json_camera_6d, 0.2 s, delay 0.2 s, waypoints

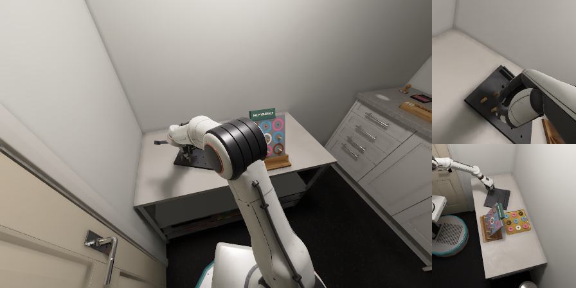R -166 59 944, 4 72 69, 4 -69 72, 16, tips 21 48 177, 34 85 178, 9 85 178, -14 57 94, -30 56 85. Base. Head 8 45. Camera 799, 0 -71 -70
{"arm": {"position": [-0.166, 0.059, 0.944], "rotation": [-0.998, -0.004, 0.058, 0.045, -0.691, 0.721], "gripper": 0.016, "thumb": [0.021, 0.048, 0.177], "index": [0.034, 0.085, 0.178], "middle": [0.009, 0.085, 0.178], "ring": [-0.014, 0.057, 0.094], "little": [-0.030, 0.056, 0.085]}, "base": [0.000, 0.000, 0.000], "head": [0.135, 0.777]}

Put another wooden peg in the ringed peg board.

{"arm": {"position": [-0.166, 0.070, 0.954], "rotation": [-0.999, -0.005, 0.052, 0.041, -0.695, 0.717], "gripper": 0.016, "thumb": [0.022, 0.048, 0.177], "index": [0.034, 0.085, 0.178], "middle": [0.009, 0.085, 0.178], "ring": [-0.014, 0.057, 0.094], "little": [-0.030, 0.056, 0.085]}, "base": [0.001, 0.000, 0.000], "head": [0.135, 0.777]}
